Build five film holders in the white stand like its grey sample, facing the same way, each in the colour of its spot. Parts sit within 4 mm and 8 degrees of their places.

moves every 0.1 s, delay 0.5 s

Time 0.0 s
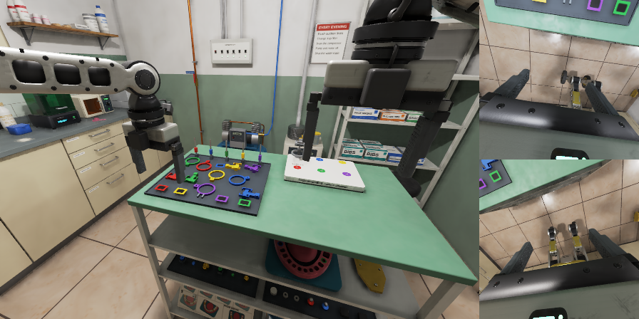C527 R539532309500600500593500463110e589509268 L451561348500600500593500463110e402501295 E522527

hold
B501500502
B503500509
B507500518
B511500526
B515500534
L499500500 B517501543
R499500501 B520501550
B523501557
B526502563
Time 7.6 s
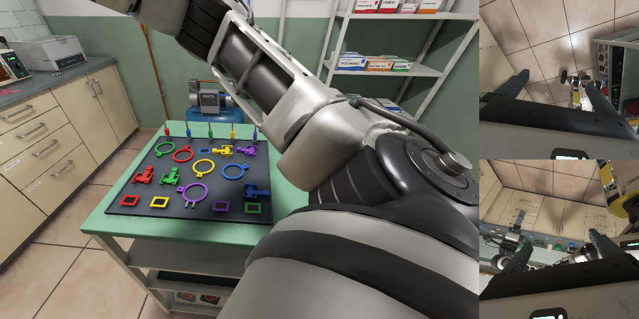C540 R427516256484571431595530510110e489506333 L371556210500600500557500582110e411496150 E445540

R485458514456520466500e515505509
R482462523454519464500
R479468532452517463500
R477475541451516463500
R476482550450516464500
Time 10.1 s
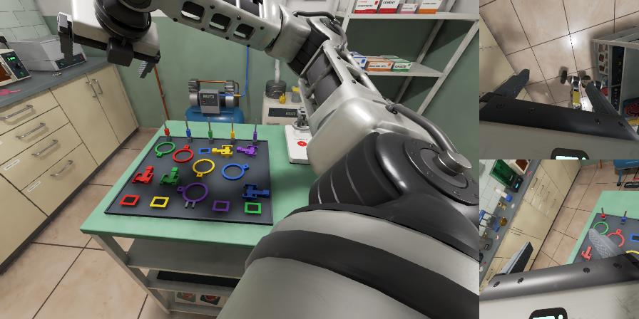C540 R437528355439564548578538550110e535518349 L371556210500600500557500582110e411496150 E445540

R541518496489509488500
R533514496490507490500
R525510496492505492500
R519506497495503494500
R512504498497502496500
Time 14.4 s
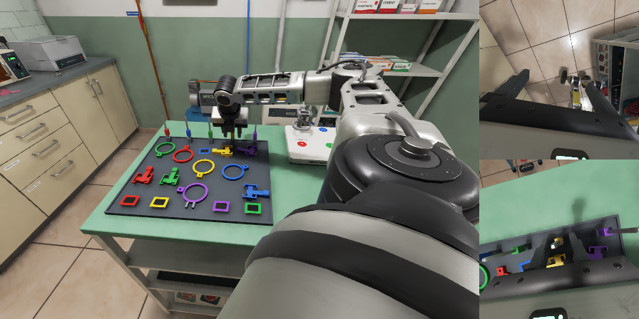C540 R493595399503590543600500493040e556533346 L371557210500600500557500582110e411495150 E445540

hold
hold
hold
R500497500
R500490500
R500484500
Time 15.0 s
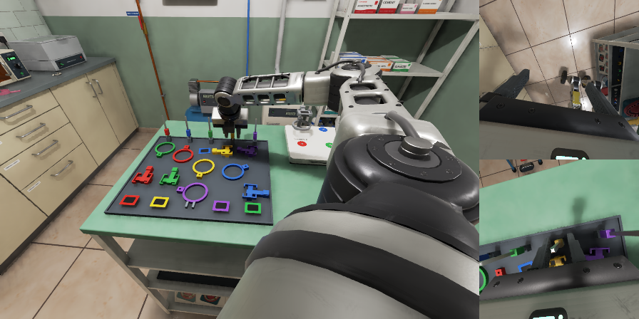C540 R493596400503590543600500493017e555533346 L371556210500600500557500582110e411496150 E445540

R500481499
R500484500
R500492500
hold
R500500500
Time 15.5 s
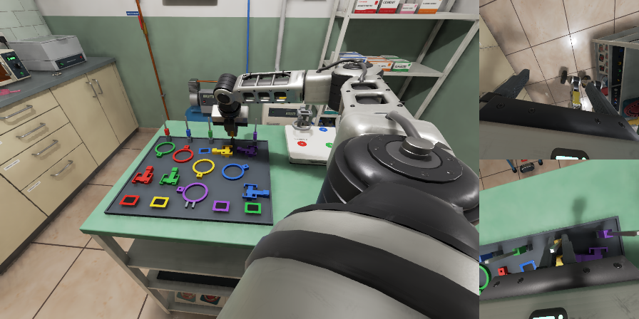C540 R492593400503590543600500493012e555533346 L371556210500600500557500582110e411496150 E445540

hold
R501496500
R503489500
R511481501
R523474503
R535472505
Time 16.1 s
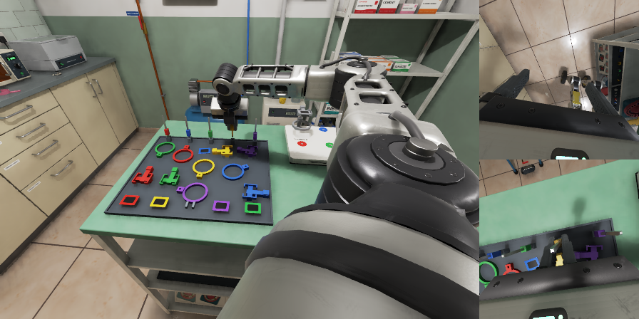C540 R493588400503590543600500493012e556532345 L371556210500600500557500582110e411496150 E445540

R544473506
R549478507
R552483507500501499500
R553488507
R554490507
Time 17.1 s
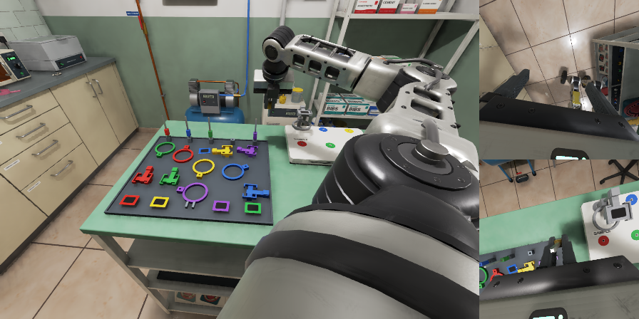C540 R527569404504590543600500492012e576532334 L371556210500600500557500582110e411496150 E445540

R554507507
R553512507
R552516507
R551519507
R551520507500501499500e501506497
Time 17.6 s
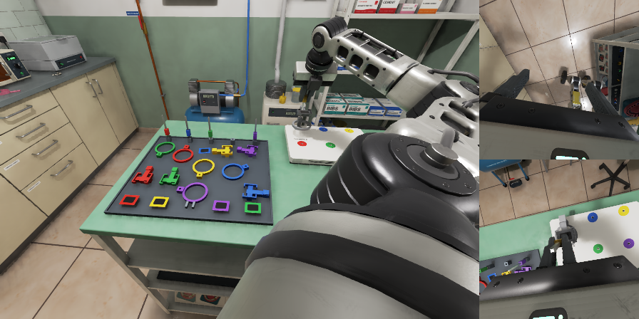C540 R557565408503590543600500492012e586535324 L371556210500600500557500582110e411496150 E445540

R550520506
R547520506
R541519505
R531517505501501500500
R519516503
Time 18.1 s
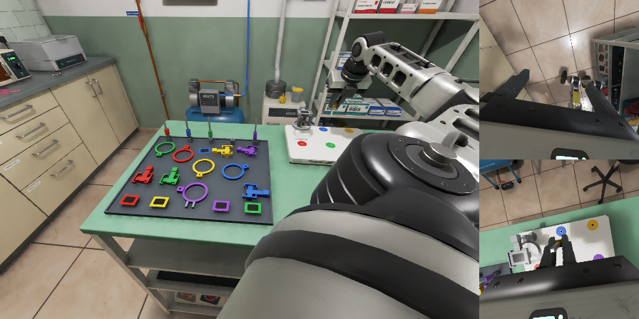C540 R585573412504590543600500492012e590536318 L371556210500600500557500582110e411496150 E445540

R508516501
R501512501
R500505500
hold
hold
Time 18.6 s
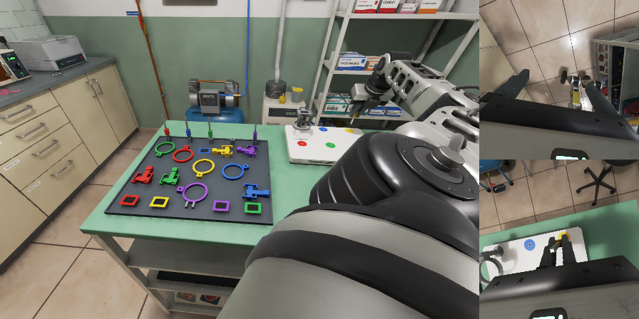C540 R607583415504590543600500490012e588538321 L371556210500600500557500582110e411496150 E445540

hold
hold
hold
hold
hold
hold
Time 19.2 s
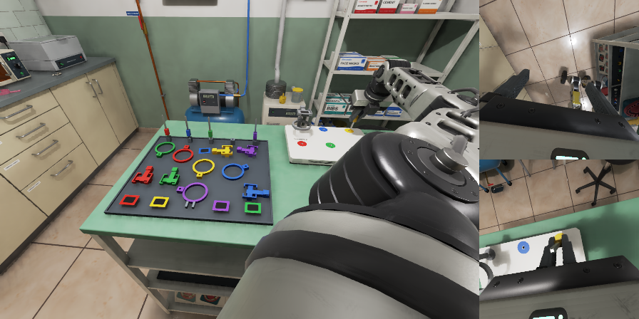C540 R608587415505590543600500490012e588540321 L371556210500600500557500582110e411496150 E445540

R499501501
R499503501500499500500
R499505502
R500505502501499501500
R500505501
R500505500
R500505500
R500505500
R500506500
R500506500
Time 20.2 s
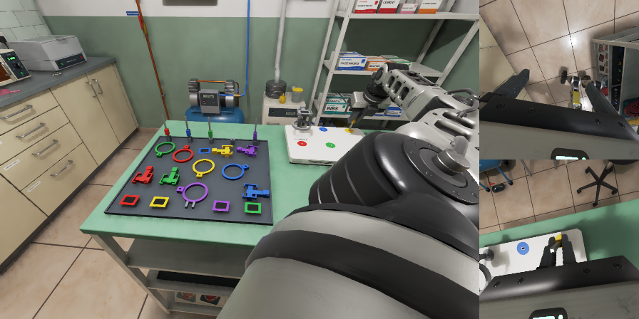C540 R608589416503590544600501491012e587540322 L371556210500600500557500582110e411496150 E445540

R500506500
R500505500
R500505500
R500506500
R499506500
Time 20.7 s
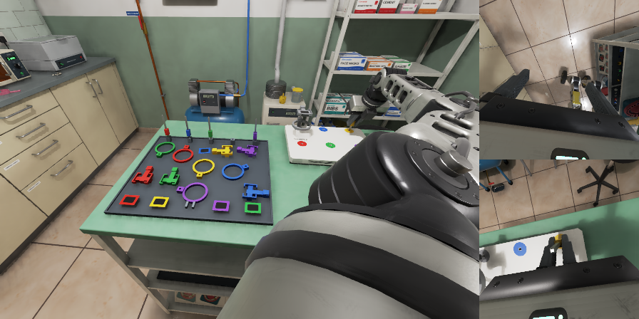C540 R608592416503590544600501492012e587541322 L371556210500600500557500582110e411496150 E445540

hold
hold
hold
R500501500500500500500
hold
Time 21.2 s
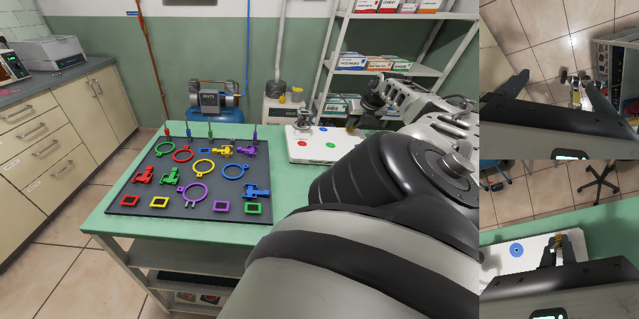C540 R608596416503590544600501491012e587542322 L371556210500600500557500582110e411496150 E445540

hold
hold
R500500500
hold
hold
hold
R500500500500500500528
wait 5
R500499499
R500493496
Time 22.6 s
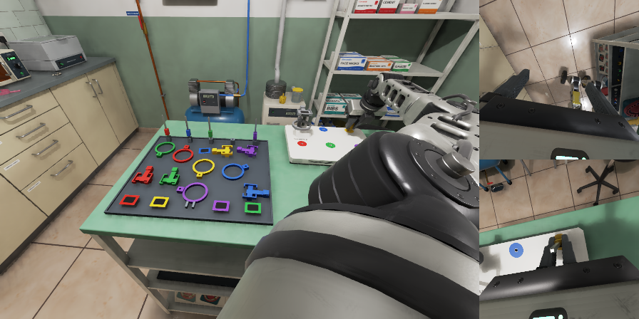C540 R608596416504589545600500491012e587542322 L371556210500600500557500582110e411496150 E445540

R499485492
R497475488499500500500
R494469487
R485469490
R476472493
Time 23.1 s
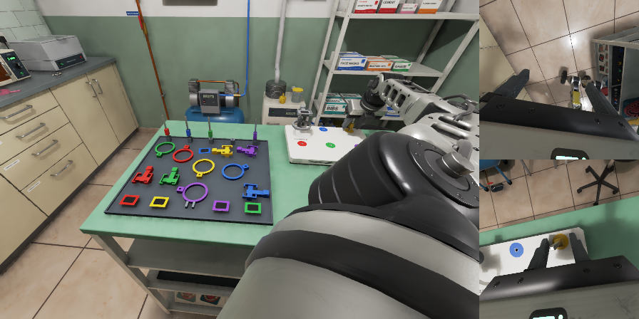C540 R608595416504589545600500491040e587542322 L371556210500600500557500582110e411496150 E445540

R466478494499500500500
R460483493498500501500
R454488492497500501500
R450492491497500500500
R448495491497499500500
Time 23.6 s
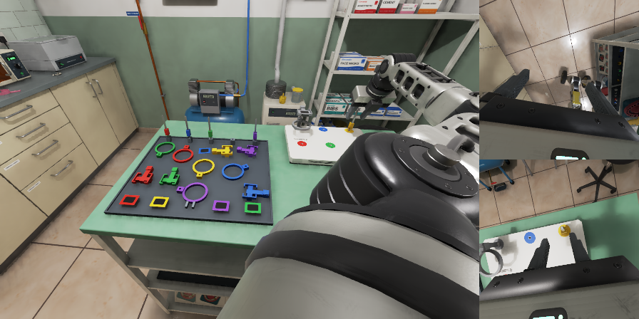C540 R603581410504590544600500491040e592539315 L371556210500600500557500582110e411496150 E445540

R448496491497499501500e494500510
R449498491497499501500e492500513
R449499491497500501500e490499515
R448500491496500501500
R448501491496499501500
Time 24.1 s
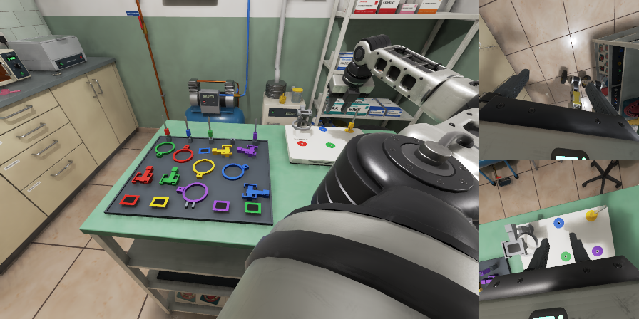C540 R579573405504591540600500491040e593536314 L371556210500600500557500582110e411495150 E445540

R448502491497499500500
R449501491497500500500
R449502491497500500500
R450505491497499501500
R454509492498499501500
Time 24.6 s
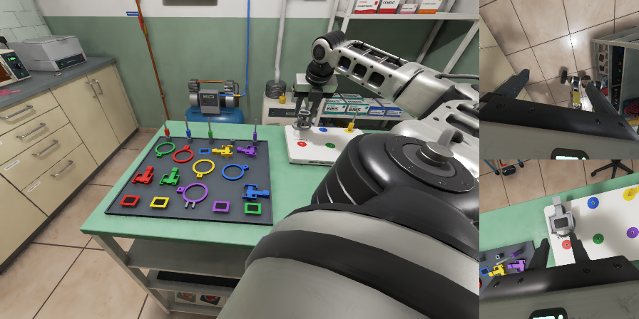C540 R551572400502594535600500492040e589535321 L371557210500600500557500582110e411496150 E445540

R461514493
R473521496499500500500
R484525499
R493522502
R498515503
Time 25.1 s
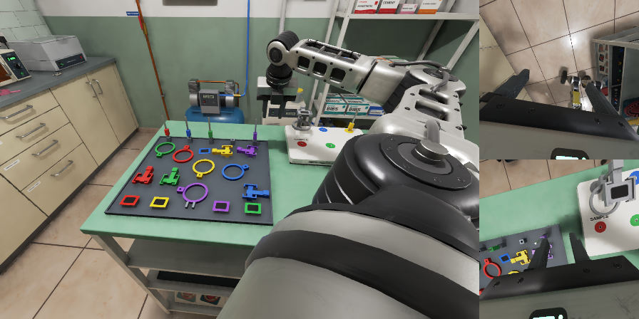C540 R524574395502595530600500493040e578532332 L371557210500600500557500582110e411496150 E445540

R500507502
hold
hold
hold
hold
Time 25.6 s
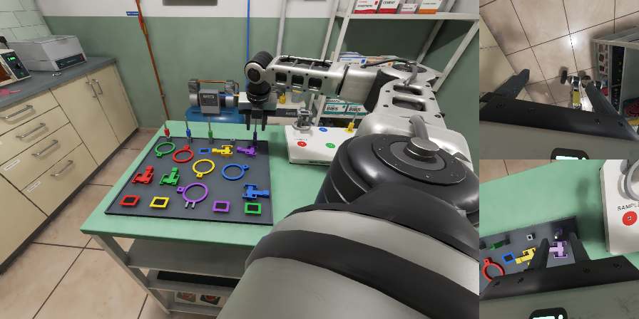C540 R513585394502596529600500492040e571532338 L371557210500600500557500582110e411496150 E445540

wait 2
R500506502
R500513504
R500518506
R500519506
R500516505
R500511503
R500505501
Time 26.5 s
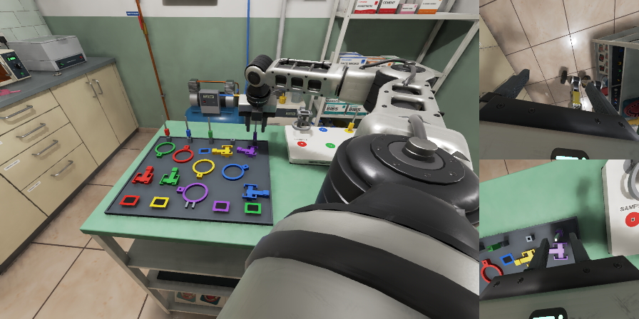C540 R513587395502596529600500493040e571532338 L371557210500600500557500582110e411496150 E445540

R501501501
hold
R500500500
hold
hold
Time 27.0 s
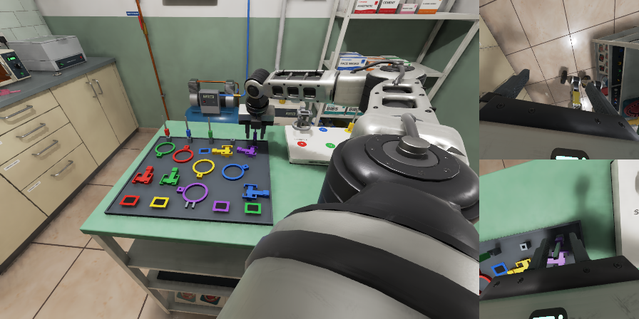C540 R513596397502596529600500493040e569532339 L371557210500600500557500582110e411496150 E445540

R500500500501500500460
hold
R500500500500500500500
R500500500
R500496500
R500490500
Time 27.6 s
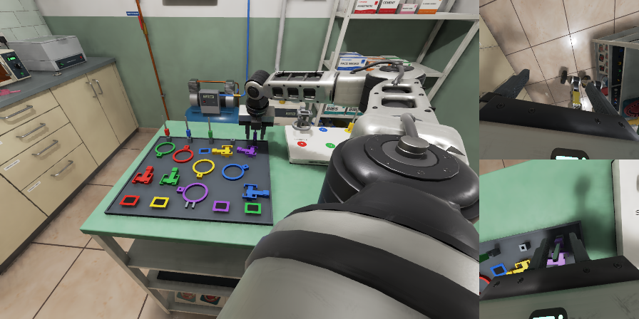C540 R513596398502596529600500493036e569532339 L371557210500600500557500582110e411496150 E445540

R500484500
R500481500
R500484500
hold
hold
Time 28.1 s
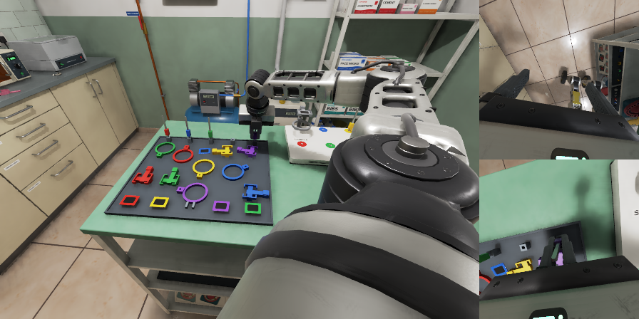C540 R513595398502596529600500493012e569532339 L371557210500600500557500582110e411496150 E445540

hold
R501494500
R505488499
R516487498
R529489497e519502486
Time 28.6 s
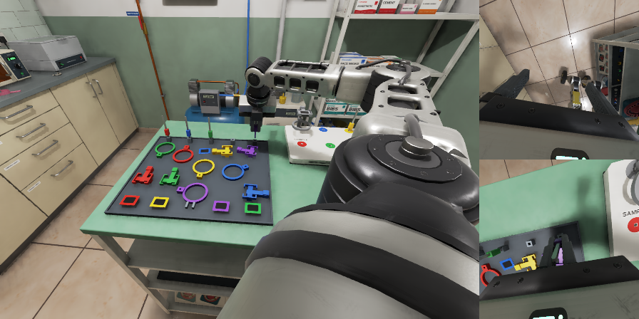C540 R513588398502596529600500493012e570532338 L371557210500600500557500582110e411496150 E445540

R541490496e526504479
R549490494e529505474 Le500502500
R553491494e528505471
R553493494500501500500
R553494495
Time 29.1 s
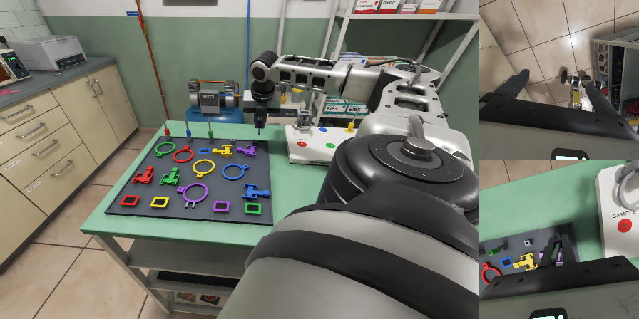C540 R518584397502595530600500493012e572532337 L371557210500600500557500582110e411496150 E445540

R553495494499501499500
R554497494
R553499494e515505474
R553500495e512507477
R553502495
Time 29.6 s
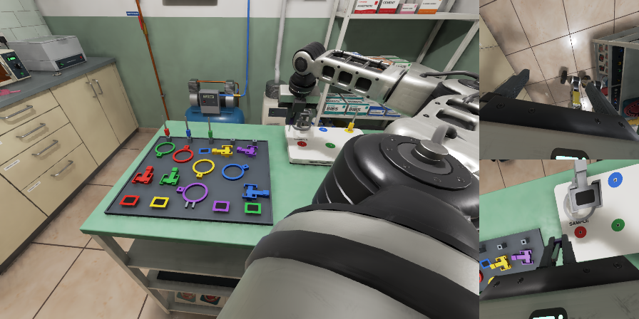C540 R545579394502595530600501492012e587534323 L371556210500600500557500582110e411496150 E445540

R553504495500501499500
R553506494
R550507495
R545508495
R534509496
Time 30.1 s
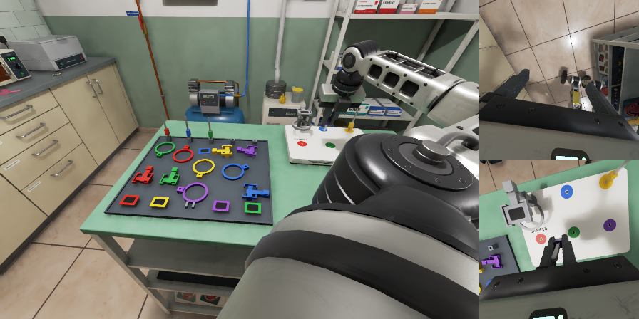C540 R574578391502596529600500492012e596536309 L371556210500600500557500582110e411496150 E445540

R523511497
R512513499
R504513500
R500508500
hold
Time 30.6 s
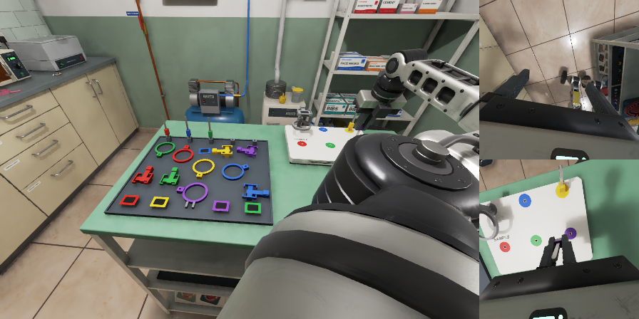C540 R601582389503596529600500491012e599536301 L371556210500600500557500582110e411496150 E445540

R500500500
hold
hold
hold
hold
